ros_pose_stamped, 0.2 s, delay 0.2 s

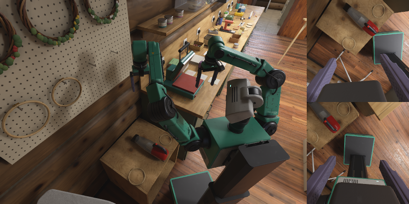R 329 37 765, 0 0 -100, 0 -100 0, 80. L 368 385 764, 0 0 -100, 0 -100 0, 80. Camera -303 459 1320, 70 -14 -70, -20 -98 0
right_pose: {position: {x: 0.3292, y: 0.0367, z: 0.7650}, orientation: {x: -1.000, y: 0.000, z: 0.000, w: 0.000}}
right_gripper: {position: 0.0800}
left_pose: {position: {x: 0.3684, y: 0.3849, z: 0.7635}, orientation: {x: 1.000, y: 0.000, z: -0.001, w: 0.001}}
left_gripper: {position: 0.0800}

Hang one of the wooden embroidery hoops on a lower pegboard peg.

right_pose: {position: {x: 0.3292, y: 0.0367, z: 0.7285}, orientation: {x: -1.000, y: 0.000, z: 0.000, w: 0.000}}
left_pose: {position: {x: 0.3684, y: 0.3852, z: 0.7279}, orientation: {x: 1.000, y: 0.000, z: -0.001, w: 0.001}}
